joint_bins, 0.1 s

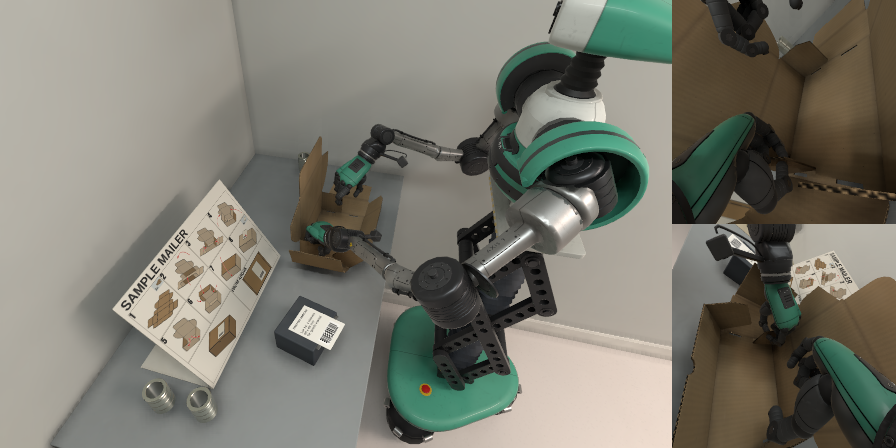R joints 11 13 -18 108 36 -73 -37, 456 -63 132, 18 3 -98, 52 85 12, 36, tips 15 12 112, 15 82 113, 6 44 74, -10 40 66, -22 39 60. L joints 56 42 -90 89 40 -18 10, 516 76 47, 33 -3 -94, -51 83 -20, 0, tips 14 -37 105, 19 -52 109, 7 -45 62, -10 -43 56, -22 -41 51. Torso joints 410. Base. Camera 317 809 878, 14 -71 -69, -98 -21 2

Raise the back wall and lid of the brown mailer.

135 127 120 128 119 135 143 96 128 128 128 128 128 128 128 128 128 128 128 128 128 128 128 128 128 128 128 128 128 128 0 128 128 128 128 128 128 128 128 128 128 128 128 128 128 128 128 128 128 128
